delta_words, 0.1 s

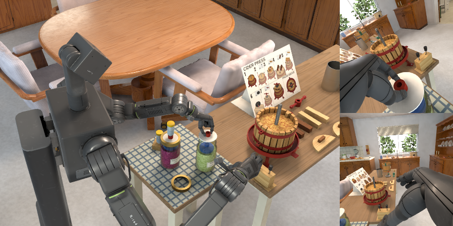R 258 1006 982, -8 62 78, 90 -29 32, 81, tips 13 -10 103, 18 89 104, 3 90 105, -11 90 102, -24 88 86. L 187 1226 1374, 22 94 -25, -90 11 -41, 10, tips 13 -23 104, 13 -53 106, 6 -38 52, -8 -36 47, -18 -35 43. Base. Camera 1441, 1 63 78, 100 -1 0

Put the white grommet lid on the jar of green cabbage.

R right 0 L down 14 tipaway 1 close 10t501486496i502514495m500500500r500500500l501501501
